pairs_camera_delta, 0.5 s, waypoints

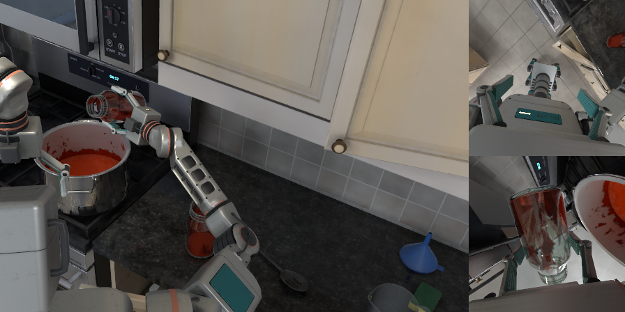R -368 -152 1531, -72 -44 54, -33 90 29, 95. L -437 82 1056, -10 79 60, 98 -3 20, 144. Camera 2115, 10 -79 -60

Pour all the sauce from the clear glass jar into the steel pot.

R: position x=+19 y=+15 z=-26 rotation rx=-22.0 ry=-12.1 rz=+16.0 grip=-20 | L: position x=+0 y=+0 z=-1
